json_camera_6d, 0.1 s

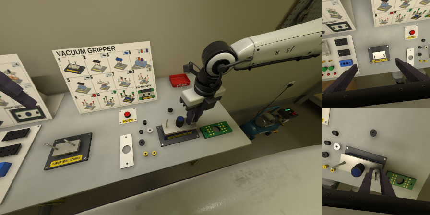R 128 52 449, 0 63 78, 93 -29 24, 23. L -401 1 261, 0 63 78, 97 -19 15, 128. Base. Head -14 51. Camera 1287, 0 -63 -78
{"right": {"position": [0.128, 0.052, 0.449], "rotation": [-0.379, -0.720, 0.582, 0.926, -0.293, 0.239], "gripper": 0.023}, "left": {"position": [-0.401, 0.001, 0.261], "rotation": [-0.244, -0.753, 0.610, 0.970, -0.190, 0.154], "gripper": 0.128}, "base": [0.000, 0.000, 0.000], "head": [-0.247, 0.890]}

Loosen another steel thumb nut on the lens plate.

{"right": {"position": [0.129, 0.052, 0.448], "rotation": [-0.763, -0.503, 0.406, 0.646, -0.592, 0.481], "gripper": 0.000}, "left": {"position": [-0.401, 0.001, 0.261], "rotation": [-0.244, -0.754, 0.610, 0.970, -0.189, 0.154], "gripper": 0.128}, "base": [0.000, 0.000, 0.000], "head": [-0.247, 0.887]}
